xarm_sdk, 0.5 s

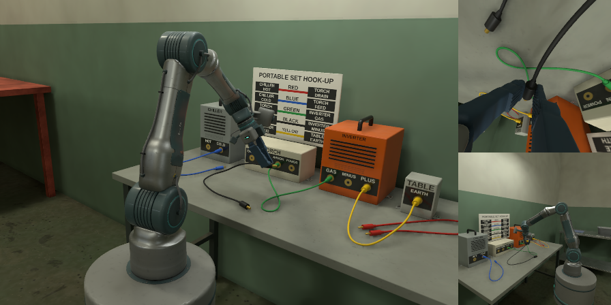R 535 -99 986, 15 -49 -86, 98 19 6, 18. Base. Camera -656 -577 1405, 84 45 -29, 48 -88 2
arm.set_servo_cartesian([535.0, -98.7, 985.6, 175.8, 30.8, 99.0])
arm.set_gripper_position(175)
base.move(0.0, 0.0, 0.0)

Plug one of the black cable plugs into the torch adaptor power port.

arm.set_servo_cartesian([577.2, -100.1, 988.2, 177.1, 30.3, 121.7])
arm.set_gripper_position(4)
base.move(-0.1, 0.0, 0.0)
